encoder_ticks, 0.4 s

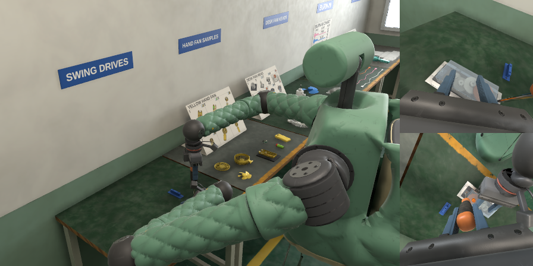R joints 69 48 -80 125 -105 94 -142, 604 -143 184, 0 0 -100, -62 78 0, 29. L joints 62 22 -103 120 3 -103 -74, 621 -56 65, 81 11 -57, 13 -99 0, 48. Torso joints 738. Base. Camera 14 1001 1022, 39 -80 -45, -90 -44 0
2837,2589,1140,3474,857,3112,430,29,2753,2299,881,3412,2083,873,1211,48,738,0,0,2048

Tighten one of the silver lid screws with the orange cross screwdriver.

2810,2583,1165,3469,844,3128,884,0,2753,2299,883,3411,2087,874,1210,48,736,0,0,2048
